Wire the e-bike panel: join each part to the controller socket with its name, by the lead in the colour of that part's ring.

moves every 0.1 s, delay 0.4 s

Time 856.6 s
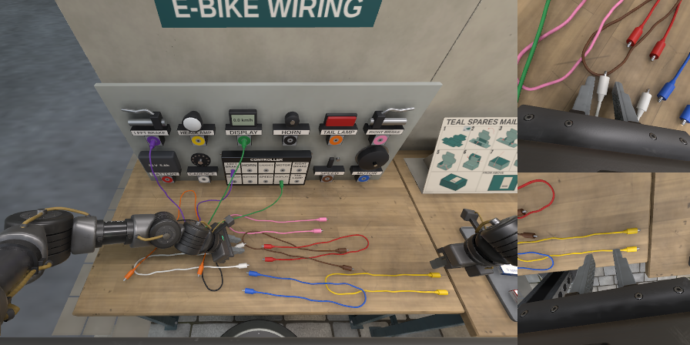C551 R620668298499599510599500510028e654579244 L482702323555581521535500406028e390615294 E500552

hold
hold
hold
hold
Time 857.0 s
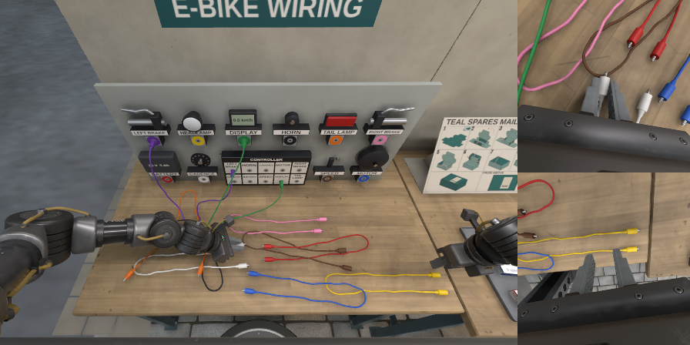C551 R620668298499599510599500510028e654579244 L482702324555581521535500406014e390615294 E500552

L498493500500499499500e496494503
L493485500500496499500e489491500
L478478502502487498500
L463475504503478497500
L450472506505471496500
L446471511505466496500
L447472518504463498500
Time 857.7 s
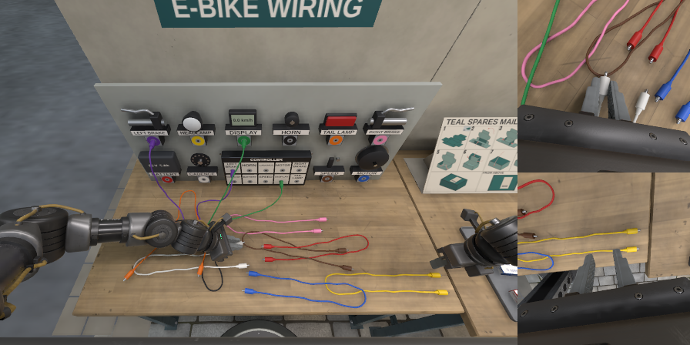C551 R620668298499599510599500510028e654579244 L481699324555581522537500407014e388613294 E500552

L452475528502461498500
L461483541500462499500
L471495551498466499500
L481505559496471499500
